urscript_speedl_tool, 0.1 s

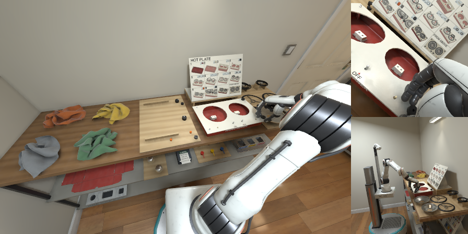R 558 528 524, 0 100 1, -39 -1 92, 27, tips 21 43 177, 34 89 178, 9 93 179, -14 57 94, -30 56 84. Base. Head -5 45. Camera 621, 0 71 71, 100 0 0

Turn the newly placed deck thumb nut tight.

speedl(in_tool([-0.111, 0.042, 0.006, 0.00, 0.00, 0.00]), a=5)
rq_move(210)
set_thumb([0.000, 0.000, 0.000])
set_index([0.000, 0.000, 0.000])
set_middle([0.000, 0.000, 0.000])
set_ring([0.000, 0.000, 0.000])
set_little([0.000, 0.000, 0.000])
set_base([0.000, 0.000, 0.00])
set_head([0.00, 0.00])
